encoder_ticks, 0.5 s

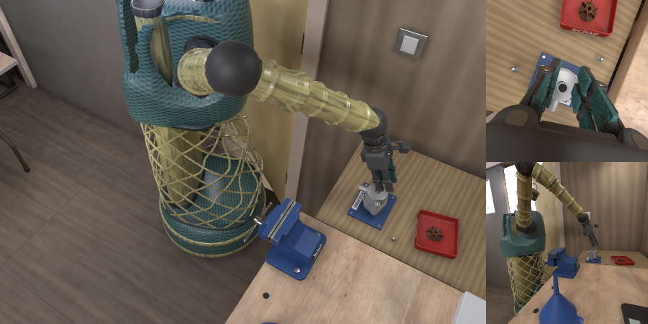R joints 152 43 12 120 -89 -39 -110, 702 -383 139, 39 -9 -92, -22 -97 0, 28. Torso joints 612. Base. Camera 468 -1265 1199, -15 62 -77, 97 23 0
3780,2537,2179,3419,1035,1600,798,28,612,0,0,2048

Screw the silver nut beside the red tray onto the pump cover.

3733,2587,2225,3280,1238,1485,515,28,611,0,0,2048
